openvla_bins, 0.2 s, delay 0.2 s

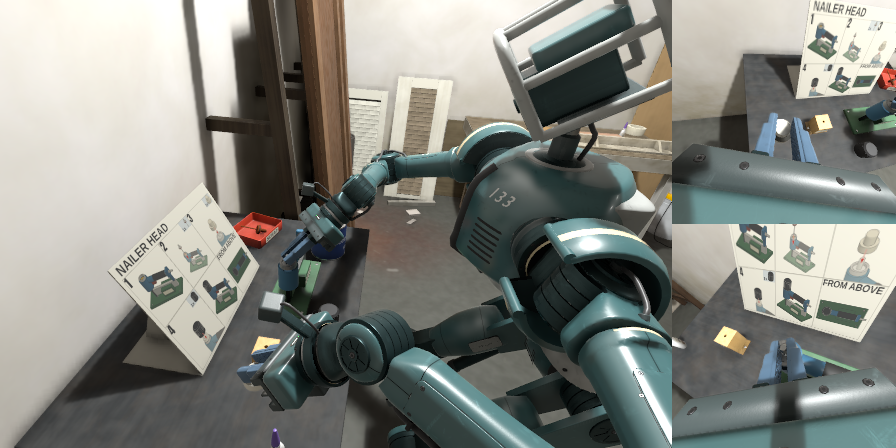R -103 71 828, -73 68 5, -41 -50 76, 9. L -108 189 504, -71 33 63, 47 -45 76, 20. Base. Camera 1271, 5 -85 -52

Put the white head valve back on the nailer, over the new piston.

129 127 128 128 128 128 93 131 121 141 128 130 129 32 128 128 128
